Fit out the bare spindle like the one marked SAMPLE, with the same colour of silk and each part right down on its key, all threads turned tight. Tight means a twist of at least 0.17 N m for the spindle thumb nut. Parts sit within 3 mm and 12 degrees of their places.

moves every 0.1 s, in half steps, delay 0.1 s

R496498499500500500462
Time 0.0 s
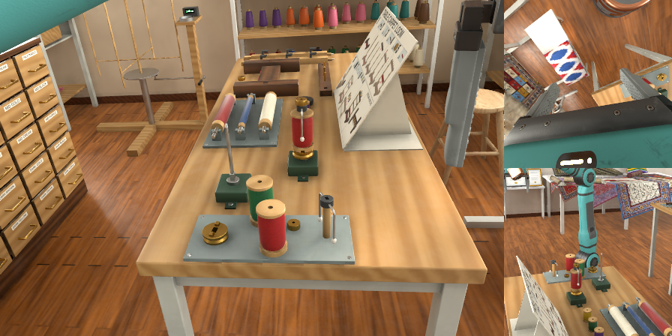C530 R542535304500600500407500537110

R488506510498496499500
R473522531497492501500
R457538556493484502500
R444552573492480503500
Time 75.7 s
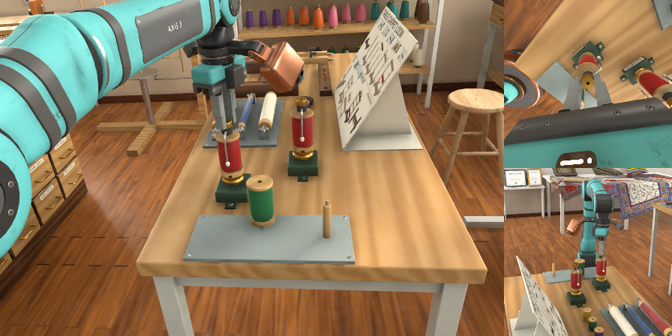C530 R479587445500600500559500581023

R499496497500532500500
hold
hold
hold
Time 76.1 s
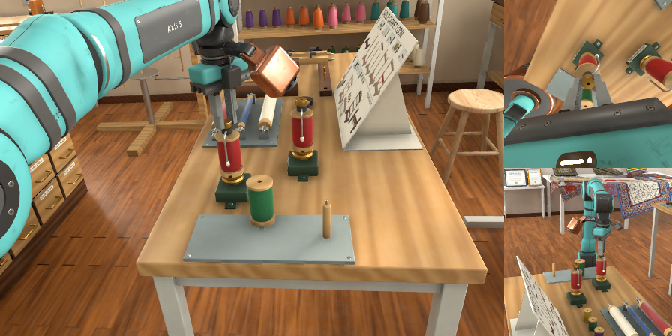C530 R478587445500600500572500569023

R499496497500502500517
hold
hold
hold
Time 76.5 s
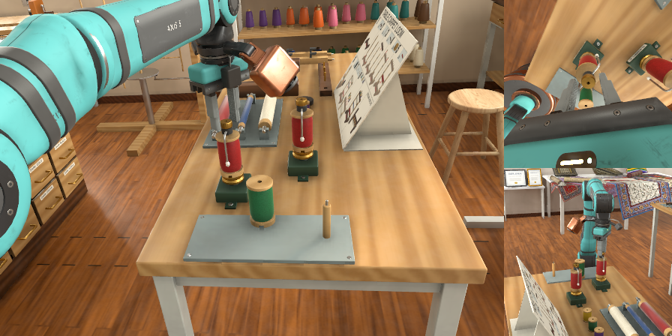C530 R478586445500600500573500569040

R501496498
R501476498
R501452498500500500530
R499424497
R499406497
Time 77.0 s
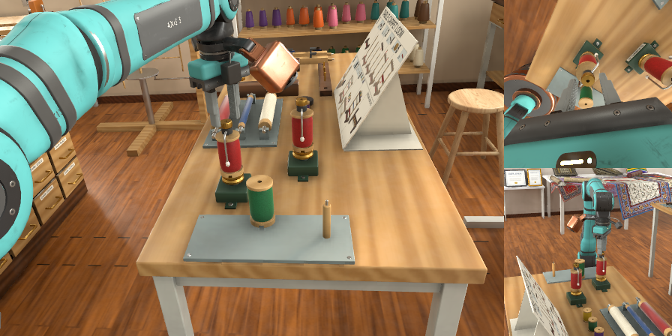C530 R479583445500600500573500569040

R499398497
R500402500
R500420500
R498440499
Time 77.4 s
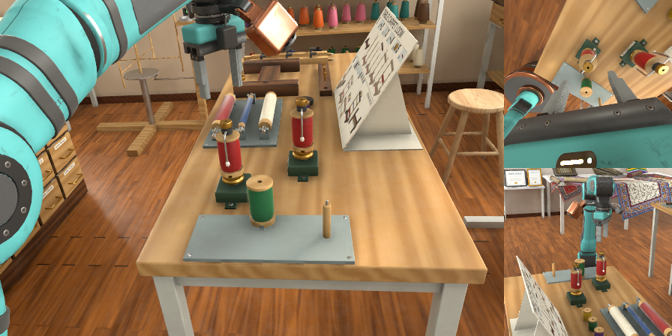C530 R478569445500600500573500569070

R499466497
R499484497
hold
hold
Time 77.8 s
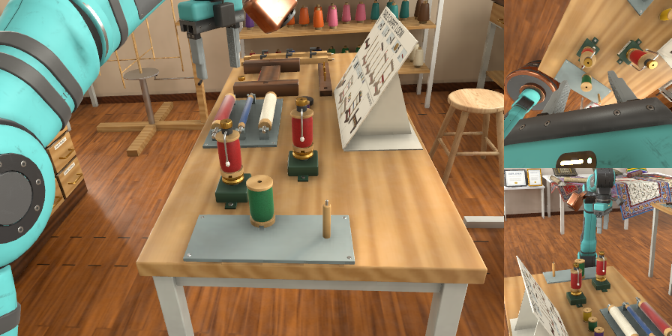C530 R478559445500600500573500569070

hold
hold
hold
hold
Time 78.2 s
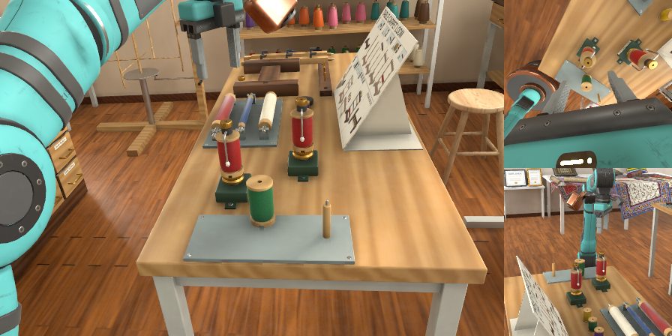C530 R478559445500600500573500569070

hold
hold
hold
hold
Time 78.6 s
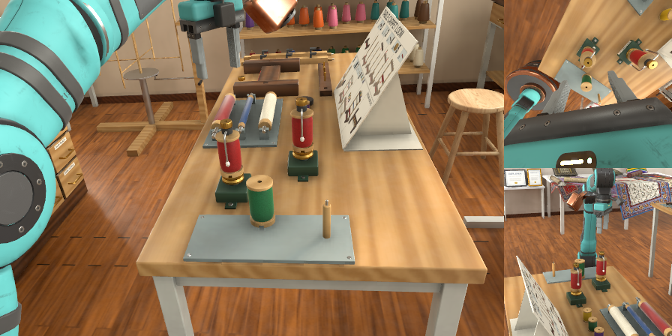C530 R478559445500600500573500569070

done
